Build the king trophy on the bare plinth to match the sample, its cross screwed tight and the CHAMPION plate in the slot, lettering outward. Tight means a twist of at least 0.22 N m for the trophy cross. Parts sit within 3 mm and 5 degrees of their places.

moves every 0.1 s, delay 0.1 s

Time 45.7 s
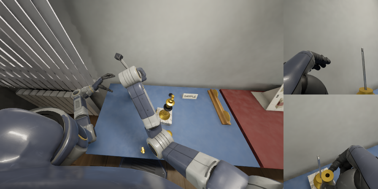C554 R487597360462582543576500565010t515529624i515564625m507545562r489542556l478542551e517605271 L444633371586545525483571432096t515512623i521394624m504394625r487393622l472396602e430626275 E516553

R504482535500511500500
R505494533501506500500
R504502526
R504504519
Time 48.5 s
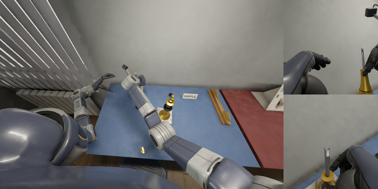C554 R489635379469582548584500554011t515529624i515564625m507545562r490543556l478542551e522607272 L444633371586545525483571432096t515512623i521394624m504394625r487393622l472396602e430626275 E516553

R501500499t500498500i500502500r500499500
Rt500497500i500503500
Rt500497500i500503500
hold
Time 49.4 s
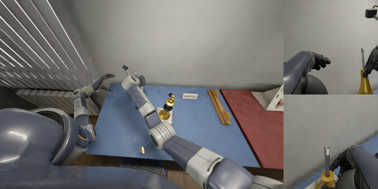C554 R489635379469582548584500554018t515524624i515570625m506544569r490541561l478541555e522607272 L444633371586545525483571432096t515512623i521394624m504394625r487393622l472396602e430626275 E516553

Rm500499504r500500502
R501498497t500497500i500502500m500500502r500500502l500500502
R505496491r500500502
R510493484r500500502
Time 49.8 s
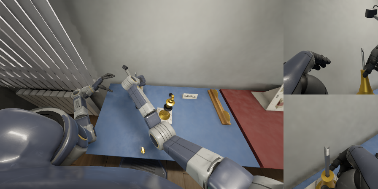C554 R490634378469582548584500554020t515522624i515572625m506543574r490541564l478539559e523609271 L444633371586545525483571432096t515512623i521394624m504394625r487393622l472396602e430626275 E516553

R513488479m500500501
R514486475t500496500i500504500r500499501
R513497470500497500500t500488500i500513500
R509513466500493500500t500482500i500518500
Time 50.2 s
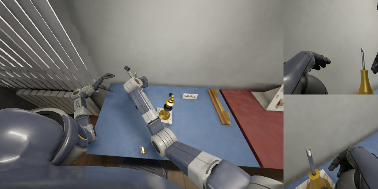C554 R496631367468582548583500556028t515517624i515577626m506543574r490540566l478539559e527617263 L444633371586545525483571432096t515512623i521394624m504394625r487393622l472396602e430626275 E516553

R503529467500491500500
R498538470500490500500
R496542472500490500500
R497542474500490500500
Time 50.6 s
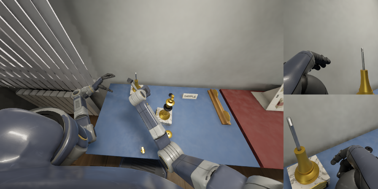C554 R495644355462582543575500566049t515503624i515591625m506543574r490540566l478539559e536627250 L443633371586545525483571432096t515512623i521394624m504394625r487393622l472396602e429626275 E516553

R499539476500492500500
R500533479500495500500
R500525484
R501518490500499500500
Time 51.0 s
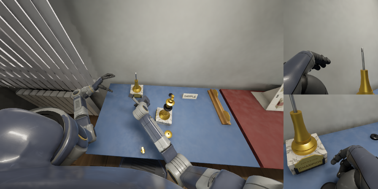C554 R494661345458582539568500573050t515502624i515591625m506543574r490540566l478539559e543630241 L443633371586545525483571432096t515512623i521394624m504394625r487393622l472396602e429626276 E516553

R501509495
hold
hold
R501506498
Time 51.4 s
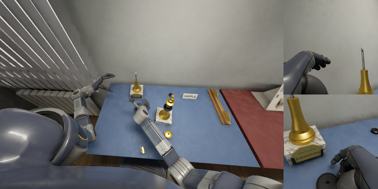C554 R495664344458582539568500574050t515502624i515591625m506543574r490540566l478539559e544631240 L443633371586545525483571432096t515512623i521394624m504394625r487393622l472396602e429626276 E516553

R500512498
R500514499
R500512499
R501507499
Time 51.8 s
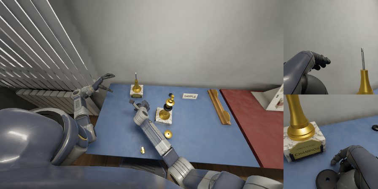C554 R494669344458582539568500574050t515502624i515591625m506543574r490540566l478539559e544631240 L443633371586545525483571432096t515512623i521394624m504394625r487393622l472396602e429625276 E516554

hold
hold
R501501499500500500500t499506500i500496500
Rt499513500i500488500
Rt500513500
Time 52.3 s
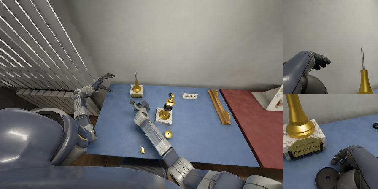C554 R494670344457582539567500574047t516504624i515589625m506543574r490540566l478539559e544631240 L443633371586545525483571432096t515512623i521394624m504394625r487393622l472396602e429625276 E516553

Rt499513500i499488500
Rt499502500i500498500
Rt499508499i500491499m500500498r500501498l501500498
Rt500514498i501485498m500500497r500500497
Rt500516498i501483498m500500497r500500497l501500497
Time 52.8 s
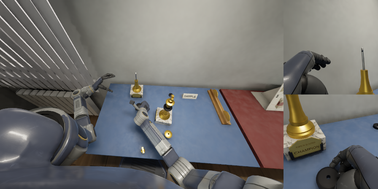C554 R494670344458582539568500574031t516515624i515580625m506543573r490540565l479539558e544631240 L443633371586545525483571432096t515512623i521394624m504394625r487393622l472396602e429625276 E516553

Rt500517497i501482497m500500497r500500497
Rt500518497i501481497m500500497r500500497l501500498
Rm500500497r500500497l500500498
Rm500500497r500500497l500500498
hold
R501500498m500500497r500501497l500501498
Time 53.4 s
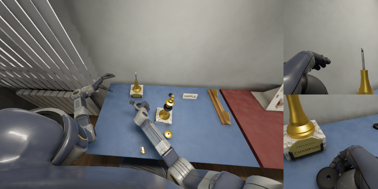C554 R494670344458582539567500574030t516516624i515579625m506543567r490540559l479540554e544631240 L443633371586545525483571432096t515512623i521394624m504394625r487393622l472396602e429626276 E516553

R501492498499501500500
R501481499500502500500m500500497l500501498
R499467503501505500500
R499458506500509500500i503482497m500501498r500501499l500501499
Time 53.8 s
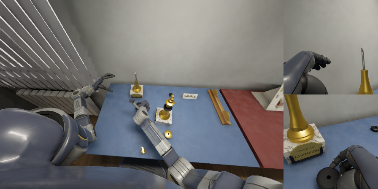C554 R494662344459582541570500571030t515516624i514578625m506543564r490541557l478541552e543630241 L443633371586545525483571432096t515512623i521394624m504394625r487393622l472396602e429625276 E516553

R498453511500511500500
R497452516500511500500
R497451518500511500500m500501500r499502499e471484527
R497451518500511500500
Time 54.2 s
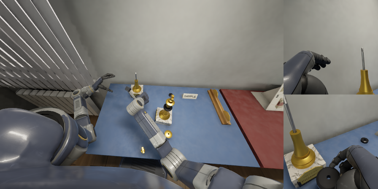C554 R493638352468582547583500556031t515516624i516579625m506545563r490543556l478542551e533625251 L444632371586545525483571432096t515512623i521394624m504394625r487393622l472396602e429625275 E516553

R497451517500511500500
R497451518500511500500
R497452518500511500500
R497453518500511500500
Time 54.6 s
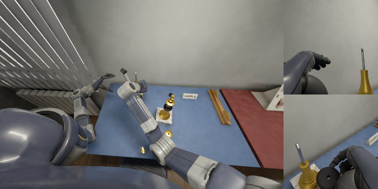C554 R492617361476582552591500541031t515516624i516579625m506545563r489543556l478542551e521613264 L444632371586545525483571432096t515512623i521394624m504394625r487393622l472396602e430626275 E516553

R497456521500510500500
R497463524500509500500t502518497
R497478527501506500500
R497492528501503500500
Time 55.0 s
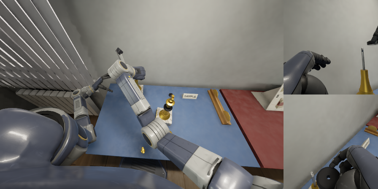C554 R490604373483582554595500531031t515516624i516579625m506545563r489543556l478542551e513597275 L444632371586545525483571432096t515512623i521394624m504394625r487393622l472396602e430626275 E516553

R497500524
R498503517
R499503508
hold
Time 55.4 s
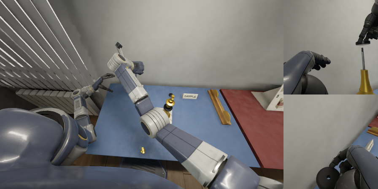C554 R489605379483582554595500530031t515516624i516579625m506545563r489543556l478542551e513589280 L444632371586545525483571432096t515512623i521394624m504394625r487393622l472396602e430626275 E516553

hold
hold
R500503498t503518497i501482497
R499508498
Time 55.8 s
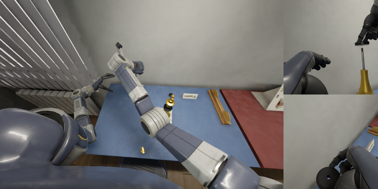C554 R489606379483582555595500530031t516516624i515579625m506545563r489543556l478542551e513589280 L444632371586545525483571432096t515512623i521394624m504394625r487393622l472396602e430626275 E516553

R499509498
R500509498
R501512498
R501518498
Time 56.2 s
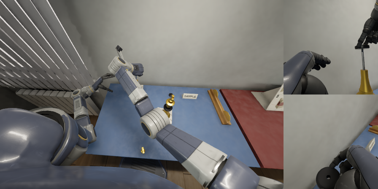C554 R489612379483582555595500530031t517516624i515579625m506545563r489543556l478542551e513591279 L444632371586545525483571432096t515512623i521394624m504394625r487393622l472396602e430626275 E516553

R501525499
R501531499
R501529498
R501523498
